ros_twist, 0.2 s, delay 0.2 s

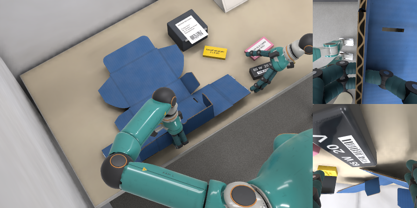R 505 -176 840, 38 65 -66, -88 46 -6, 126, tips 0 -75 146, 12 74 146, -12 74 147. L 418 212 855, -20 0 -98, 98 2 -20, 0, tips 0 7 128, 12 -8 129, -12 -8 129. Base. Camera -159 493 2315, 44 -18 -88, -52 -85 -9

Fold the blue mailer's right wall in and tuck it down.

right_twist: {linear: {x: -0.001, y: 0.081, z: 0.001}, angular: {x: 0.00, y: 0.00, z: 0.00}}
right_gripper: {position: 0.126}
right_thumb: {thumb_x: 0.000, thumb_y: 0.000, thumb_z: 0.000}
right_index: {index_x: 0.000, index_y: 0.000, index_z: 0.000}
right_middle: {middle_x: 0.000, middle_y: 0.000, middle_z: 0.000}
left_twist: {linear: {x: 0.001, y: 0.000, z: 0.004}, angular: {x: 0.00, y: 0.00, z: 0.00}}
left_gripper: {position: 0.000}
left_thumb: {thumb_x: 0.000, thumb_y: 0.000, thumb_z: 0.000}
left_index: {index_x: 0.000, index_y: 0.000, index_z: 0.000}
left_middle: {middle_x: 0.000, middle_y: 0.000, middle_z: 0.000}
cmd_vel: {linear: {x: 0.000, y: 0.000}, angular: {z: 0.00}}
